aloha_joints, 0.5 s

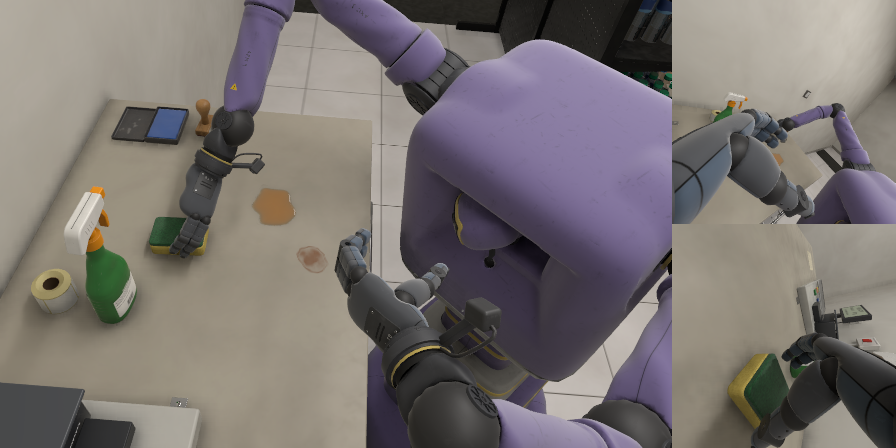R joints -22 127 1 116 26 -13 48, 533 -407 46, 40 -38 -83, 67 74 -1, 83, tips 17 -11 104, 26 92 107, 7 92 107. L joints 88 11 -37 64 125 -92 28, 481 14 334, -86 -40 -31, -43 90 1, 74, tips 17 5 106, 26 -85 107, 7 -85 107. Torso joints 291. Camera 791 218 797, -47 -46 -75, -74 67 6
[1.541, 0.187, -0.649, 1.124, 2.186, -1.608, 0.494, 0.89, 0.017, 0.005, 0.106, 0.026, -0.085, 0.107, 0.007, -0.085, 0.107, -0.384, 2.225, 0.015, 2.020, 0.446, -0.224, 0.846, 1.00, 0.017, -0.011, 0.104, 0.026, 0.092, 0.107, 0.007, 0.092, 0.107, 0.291]

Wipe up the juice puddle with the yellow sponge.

[1.541, 0.188, -0.648, 1.125, 2.186, -1.608, 0.494, 0.90, 0.016, 0.005, 0.105, 0.026, -0.085, 0.106, 0.007, -0.084, 0.106, -0.490, 2.183, 0.084, 1.952, 0.410, -0.217, 0.832, 1.00, 0.017, -0.011, 0.105, 0.026, 0.092, 0.107, 0.007, 0.092, 0.107, 0.291]
